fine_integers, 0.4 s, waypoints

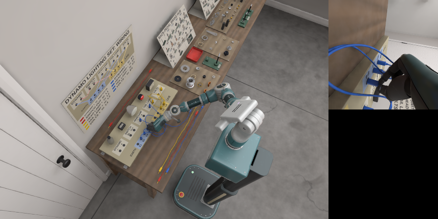R 528 -58 37, 80 24 -55, -26 97 5, 0, tips 13 40 124, 16 54 126, 6 44 64, -10 41 57, -22 41 52. Base. Camera 161 444 1482, 21 -41 -89, -87 -49 2
52805,-5806,3685,-2512,21446,2008,0,1266,3967,12426,1614,5420,12602,625,4445,6374,-1012,4145,5695,-2157,4099,5155,0,0,0

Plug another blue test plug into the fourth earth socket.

52913,-5825,3725,-2543,21568,1877,438,1508,2983,12423,1538,6361,12494,626,4335,7055,-1017,4044,6325,-2114,3953,5729,8,-10,-3
